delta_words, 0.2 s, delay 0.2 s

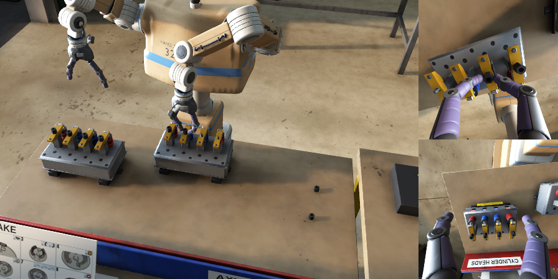R -435 844 1214, 0 100 0, 94 0 -34, 126, tips 0 -74 146, 0 74 147. L -79 962 1082, 0 100 0, -88 0 47, 18, tips 0 17 145, 0 -18 146. Base. Camera 1142, 0 68 73, 100 -1 0

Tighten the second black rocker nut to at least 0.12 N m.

R right 0t500500500i500500500 L right 0 ccw 50 close 1t500500500i500499500 B500500500
